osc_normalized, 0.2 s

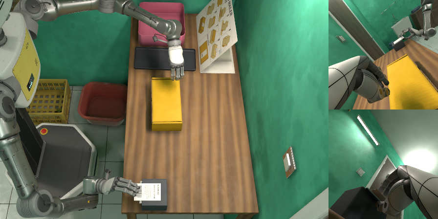R 581 -376 876, 95 -29 -7, 7 -2 100, 22, tips 15 31 134, 25 69 135, 6 69 135, -11 69 132. L 725 178 959, 7 -25 -97, -23 94 -26, 5, tips 17 -40 134, 25 -62 135, 6 -62 136, -11 -63 132. Base. Camera 668 -899 2418, 1 52 -85, 100 4 4

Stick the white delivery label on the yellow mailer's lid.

[0.000, 0.000, 0.000, 0.000, 0.000, 0.000, 0.71, 0.000, 0.000, 0.000, 0.000, -0.015, 0.000, 0.000, -0.015, 0.000, 0.000, -0.025, 0.000, 0.000, 0.000, 0.000, 0.000, 0.000, 0.000, 0.90, 0.000, 0.000, 0.000, 0.000, 0.000, 0.000, 0.000, 0.000, 0.000, 0.000, 0.000, 0.000, 0.000, 0.000, 0.000]
